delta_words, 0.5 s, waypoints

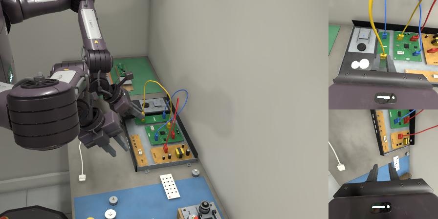R -82 660 694, 49 86 16, 85 -51 12, 30. L -35 729 959, 68 71 19, 27 0 -96, 16. Base. Camera 774, 4 59 81, 100 -7 0

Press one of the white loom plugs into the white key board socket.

R right 0 L left 1 down 11 close 16 B500500500
